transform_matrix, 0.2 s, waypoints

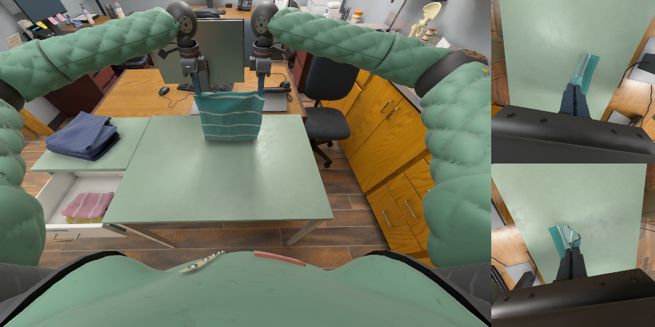R 751 -59 1151, -5 0 -100, -100 -2 5, 3. L 748 187 1152, -5 0 -100, 100 2 -5, 3. Base. Head 0 54. Camera 140 1 1514, 57 0 -82, 0 -100 0
right matrix: 0.021 -0.998 -0.052 0.751 -1.000 -0.021 -0.004 -0.059 0.003 0.052 -0.999 1.151; gripper: 0.003
left matrix: -0.015 0.999 -0.052 0.748 1.000 0.015 -0.002 0.187 -0.002 -0.052 -0.999 1.152; gripper: 0.003
base: 0.000 0.000 0.000
head: -0.002 0.949

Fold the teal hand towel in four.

right matrix: 0.020 -0.996 -0.082 0.695 -1.000 -0.020 0.002 -0.060 -0.004 0.082 -0.997 1.117; gripper: 0.005
left matrix: -0.019 1.000 -0.003 0.693 1.000 0.019 0.001 0.185 0.001 -0.003 -1.000 1.118; gripper: 0.002
base: 0.000 -0.001 0.000
